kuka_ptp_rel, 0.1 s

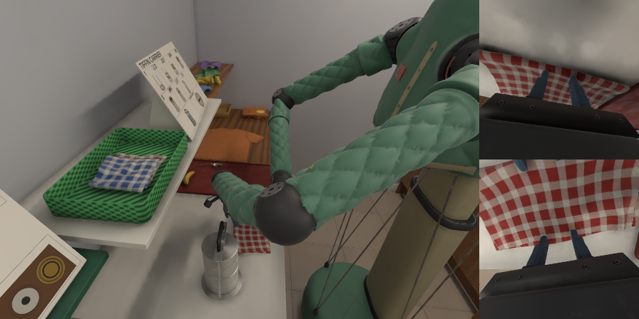R joints 54 23 -105 106 -145 74 -92, 539 60 24, 22 4 -97, 16 -99 0, 44. L joints 66 30 -107 89 82 -66 71, 662 79 31, -25 -4 -97, 16 -99 0, 41. Torso joints 933. Base. Camera 574 843 827, 9 -84 -54, -99 -12 2

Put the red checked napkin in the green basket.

R: PTP_REL {A1 -0.08, A2 0.10, A3 -0.07, A4 -0.18, A5 -0.07, A6 -0.25, A7 -0.10}
L: PTP_REL {A1 -0.30, A2 -0.24, A3 0.01, A4 -0.54, A5 -0.06, A6 0.16, A7 -0.24}
